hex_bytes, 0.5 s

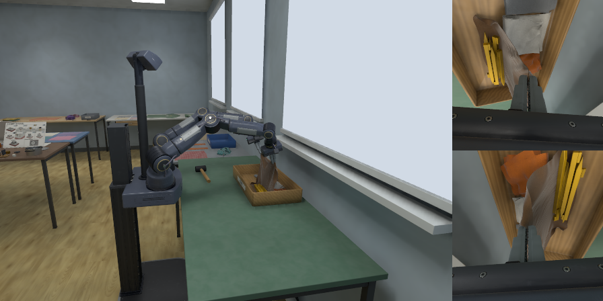R 274 455 1527, 21 88 43, -93 31 -19, 2. L 229 455 1746, 36 86 -37, 93 -31 19, 2. Base. Camera 688, 0 25 97, 100 0 0

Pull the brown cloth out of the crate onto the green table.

7F480C7E87E97FA80CFFF7FC7F47EE8147EF7EAFBF800800800
